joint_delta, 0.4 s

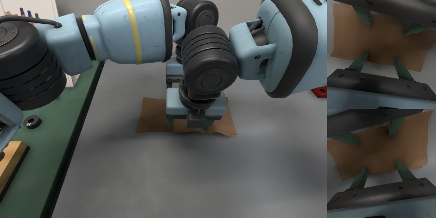R joints 145 24 -107 117 95 -75 92, 449 -62 16, 16 0 -99, -2 -100 0, 77. L joints 129 -3 -93 62 104 -94 -116, 532 -62 15, -16 0 -99, 3 100 0, 77. Torso joints 314. Base. Head 0 50. Camera 219 0 350, 64 0 -77, 0 -100 0

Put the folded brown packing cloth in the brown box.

R498503499502496505501492 L499500499501499502500492 B500500500
